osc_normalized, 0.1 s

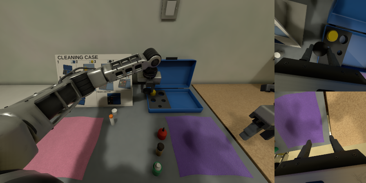R 407 -275 907, 0 0 -100, 36 -93 0, 60. L 558 133 878, 23 9 -97, 36 -93 -1, 45. Base. Head 20 38. Camera 121 30 1216, 74 27 -62, 35 -94 0

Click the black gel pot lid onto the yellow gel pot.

[0.000, 0.000, 0.000, 0.000, 0.000, 0.000, -0.10, 0.116, -0.035, -0.018, 0.000, 0.000, 0.000, 0.35, 0.000, 0.000, 0.000, 0.000, 0.000]
